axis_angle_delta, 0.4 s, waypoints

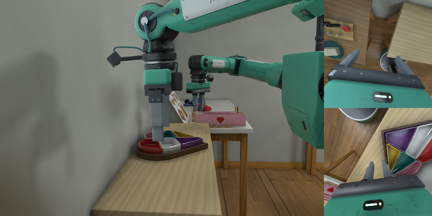R 477 -292 170, 0 -1 -100, 72 69 0, 24. L 558 434 247, 0 0 -100, 0 -100 0, 110. Base. Camera 486 992 376, 12 -98 -15, -99 -12 -3

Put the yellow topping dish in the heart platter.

done
